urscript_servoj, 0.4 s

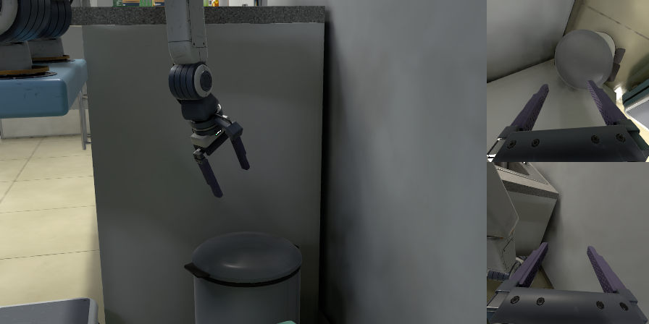R joints 18 -14 144 93 51 32, 648 -105 973, 72 58 -38, 69 -62 37, 80. L joints -35 56 121 82 -29 75, 650 71 553, 36 33 -87, -74 -46 -49, 80. Torso joints 497. Camera 434 -1026 858, 21 95 -24, 98 -22 -1
servoj([0.3074, -0.2427, 2.5088, 1.6169, 0.8822, 0.5669]) # right
rq_move(0) # right
servoj([-0.6039, 0.9687, 2.1200, 1.4334, -0.5043, 1.3052]) # left
rq_move(0) # left
set_torso([0.497])

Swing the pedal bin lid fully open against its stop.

servoj([0.3088, -0.2421, 2.5089, 1.6171, 0.8844, 0.5657]) # right
servoj([-0.8956, 1.3340, 2.0284, 1.3414, -0.7591, 1.7109]) # left
